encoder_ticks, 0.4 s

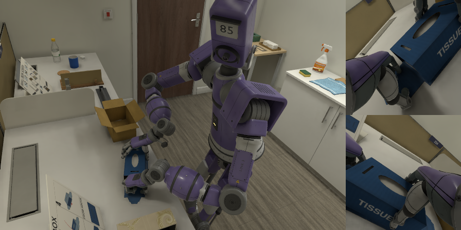R joints 69 34 -102 121 4 -94 108, 388 -76 884, 17 -3 -99, 96 -20 17, 96, tips 14 -11 123, 21 107 124, 4 103 126, -13 102 122. L joints 27 32 -41 106 25 -58 13, 417 85 833, 1 -1 -100, -85 53 -1, 27, tips 16 -18 107, 16 -76 108, 6 -43 74, -10 -40 66. Torso joints 513. Base. Camera 539 805 1769, -28 -77 -57, -95 29 8
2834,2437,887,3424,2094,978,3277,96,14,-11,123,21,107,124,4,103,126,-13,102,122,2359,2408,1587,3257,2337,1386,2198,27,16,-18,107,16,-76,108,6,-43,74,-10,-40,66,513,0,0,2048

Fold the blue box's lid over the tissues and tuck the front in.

2830,2436,883,3414,2090,986,3278,86,15,-8,124,21,106,124,4,103,126,-12,101,122,2360,2407,1584,3248,2338,1387,2194,29,15,-18,108,15,-77,109,6,-43,74,-10,-41,66,512,0,0,2048
